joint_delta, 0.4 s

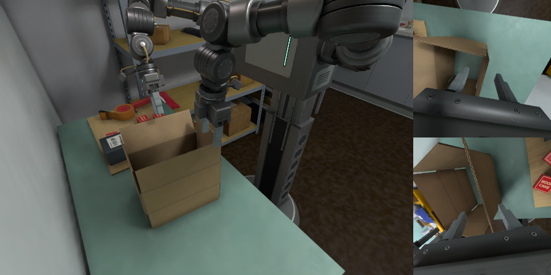R joints 107 35 -106 108 -51 13 2, 534 -120 297, 9 45 -89, -21 -86 -46, 71. L joints 116 19 -109 109 -69 18 -9, 490 119 311, 2 -5 -100, 17 98 -4, 59. Torso joints 834. Base. Camera 797 508 695, -47 -63 -62, -79 61 -2

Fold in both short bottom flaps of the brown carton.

R504368521340404517830539 L521405551652501394744521 T501 B500500500
